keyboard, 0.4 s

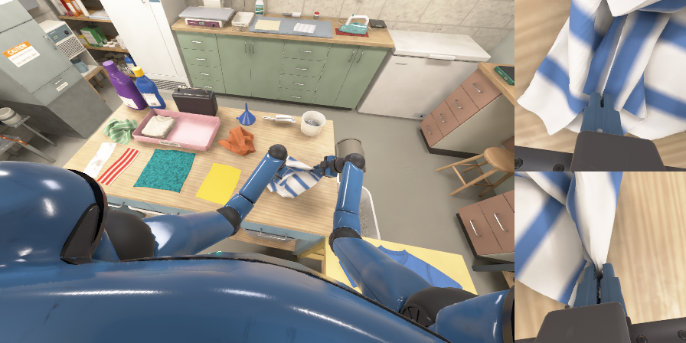R 307 749 479, -35 85 40, 20 -35 92, 7. L 96 759 439, 7 99 10, 74 2 -67, 2. Base. Camera 798, 0 85 53, 100 0 0

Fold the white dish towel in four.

R> r19 s4 i1 l1 x1 L> a13 r28 w1 i4 e6 x2
